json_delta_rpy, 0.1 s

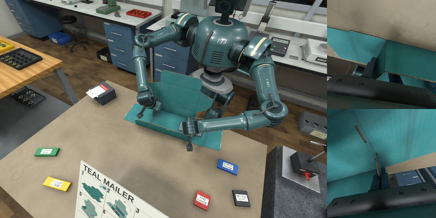R 425 -81 40, -50 -16 -85, 30 -95 0, 2. L 399 160 39, -52 -22 -82, 40 -92 -1, 34. Base. Camera 857 372 719, -50 -46 -74, -70 72 3

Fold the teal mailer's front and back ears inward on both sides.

{"right": {"grip": 0.00}, "left": {"position": {"x": -6.2, "y": -4.0, "z": -2.5}, "rotation": {"roll": -0.5, "pitch": -0.1, "yaw": -0.3}, "grip": 0.26}}
